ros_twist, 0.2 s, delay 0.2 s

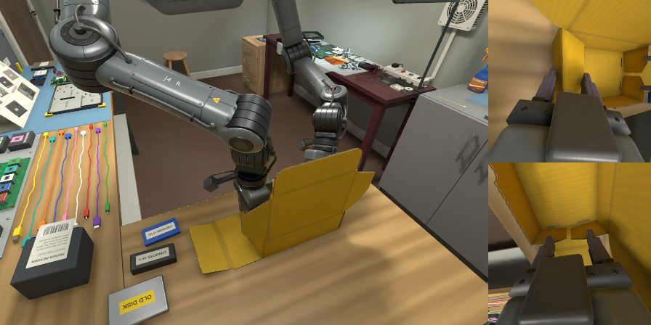R 512 -118 930, 1 0 -100, 99 -15 1, 63. L 537 92 912, 45 -39 -80, -32 -91 27, 50. Base. Camera 847 -343 1437, -66 40 -64, 53 85 0

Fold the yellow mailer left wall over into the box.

right_twist: {linear: {x: 0.000, y: 0.000, z: 0.000}, angular: {x: 0.00, y: 0.00, z: 0.00}}
right_gripper: {position: 0.064}
left_twist: {linear: {x: 0.035, y: 0.006, z: -0.051}, angular: {x: 0.49, y: -0.11, z: 0.33}}
left_gripper: {position: 0.032}
cmd_vel: {linear: {x: 0.000, y: 0.000}, angular: {z: 0.00}}
